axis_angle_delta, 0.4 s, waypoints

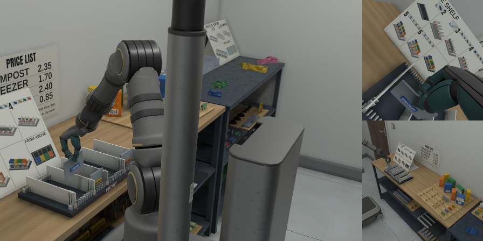R 467 -226 155, -6 -3 -100, 100 3 -6, 0, tips 13 32 105, 17 43 104, 5 43 103. Base. Camera -319 707 757, 40 -84 -36, -89 -45 6

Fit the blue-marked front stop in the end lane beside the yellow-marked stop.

position: -2.2 0.3 -1.0; rotation: 0.26 0.38 -0.89 0.3; thumb: 0.0 1.2 -0.4; index: 0.0 -0.5 -0.2; middle: 0.0 -0.5 -0.3
base: 0.0 0.1 0.0
